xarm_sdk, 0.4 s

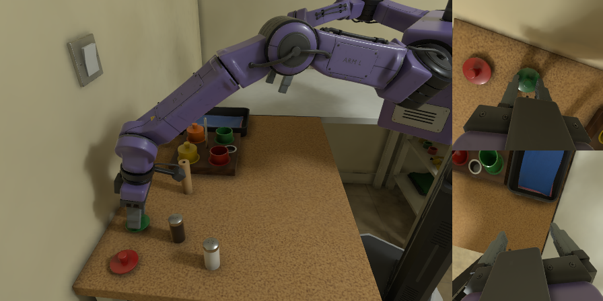R 495 58 163, 17 26 -95, 84 -55 0, 92. L 491 693 32, 16 13 -98, 64 -77 0, 36. Base. Camera 8 932 532, 54 -64 -55, -78 -63 -3
right.set_servo_cartesian([494.5, 58.2, 163.5, 180.0, -18.4, 57.0])
right.set_gripper_position(830)
left.set_servo_cartesian([490.6, 692.9, 31.6, 179.8, -12.2, 39.7])
left.set_gripper_position(324)
base.move(0.0, 0.0, 0.0)

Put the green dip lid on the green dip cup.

right.set_servo_cartesian([494.5, 58.0, 163.5, 180.0, -18.4, 57.0])
left.set_servo_cartesian([490.9, 692.4, 28.5, 179.7, -12.2, 39.8])
left.set_gripper_position(297)
